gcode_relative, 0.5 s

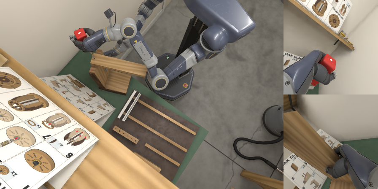R 599 -65 1008, 66 71 -24, 73 -68 0, 22, tips 15 26 125, 21 63 125, 4 63 125, -13 64 121, -28 63 109. L 636 -77 1403, 56 -80 -23, -82 -57 0, 11, tips 15 -27 123, 22 -60 124, 4 -47 122, -13 -53 121, -28 -69 108. Base. Camera 594 440 2103, -11 -21 -97, -87 49 0

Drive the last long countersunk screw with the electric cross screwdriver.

T1 G91 G1 X0.0 Y0.0 Z0.0 A0.0 B0.0 C0.0 S7.0
T2 G91 G1 X-0.4 Y1.1 Z-6.0 A0.0 B0.0 C0.0 S0.0
